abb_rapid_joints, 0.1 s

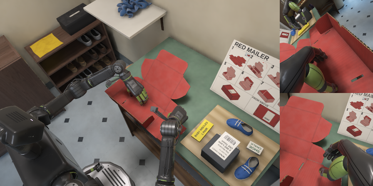R joints 74 52 -60 94 75 -60 45, 589 -200 85, 6 46 -88, 100 3 8, 31, tips 15 24 124, 21 70 125, 4 70 125, -12 70 121, -27 72 110. L joints 71 19 -50 67 88 -87 -48, 556 51 16, 1 -1 -100, -2 100 -1, 78, tips 17 1 124, 21 -92 125, 4 -92 125, -12 -94 122, -28 -95 107. Torso joints 241. Base. Camera 222 -609 1025, 30 54 -79, 74 -66 -17
T_ROB_R: MoveAbsJ [74.4,52.4,-59.6,94.0,75.3,-59.7,45.2], vmax, fine, tool0;
T_ROB_R: g_MoveTo 31.2;
T_ROB_R: Set_thumb [14.7,23.8,124.5];
T_ROB_R: Set_index [20.9,70.1,125.5];
T_ROB_R: Set_middle [4.0,69.8,125.1];
T_ROB_R: Set_ring [-12.0,69.9,121.4];
T_ROB_R: Set_little [-27.4,72.4,109.5];
T_ROB_L: MoveAbsJ [71.2,18.7,-50.1,66.7,87.6,-86.8,-48.5], vmax, fine, tool0;
T_ROB_L: g_MoveTo 78.1;
T_ROB_L: Set_thumb [16.8,1.4,123.9];
T_ROB_L: Set_index [21.2,-91.7,125.5];
T_ROB_L: Set_middle [4.0,-91.6,124.6];
T_ROB_L: Set_ring [-12.4,-93.6,121.6];
T_ROB_L: Set_little [-27.5,-95.3,106.9];
Set_torso [240.9];
Set_base [0.0,0.0,0.0];

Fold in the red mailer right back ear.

T_ROB_R: MoveAbsJ [70.8,48.1,-57.3,81.8,80.1,-49.8,33.6], vmax, fine, tool0;
T_ROB_R: Set_thumb [14.9,24.4,124.7];
T_ROB_R: Set_index [20.9,69.7,125.5];
T_ROB_R: Set_middle [4.1,69.1,125.0];
T_ROB_R: Set_ring [-12.1,69.4,121.4];
T_ROB_R: Set_little [-27.5,72.5,109.6];
T_ROB_L: MoveAbsJ [70.1,18.5,-50.8,66.1,87.0,-86.4,-49.4], vmax, fine, tool0;
T_ROB_L: g_MoveTo 76.1;
T_ROB_L: Set_thumb [14.8,-1.4,124.2];
T_ROB_L: Set_index [21.3,-92.5,125.4];
T_ROB_L: Set_middle [4.1,-92.8,125.7];
T_ROB_L: Set_ring [-12.8,-93.6,121.6];
T_ROB_L: Set_little [-27.7,-95.6,106.2];
Set_base [0.1,0.1,0.0];
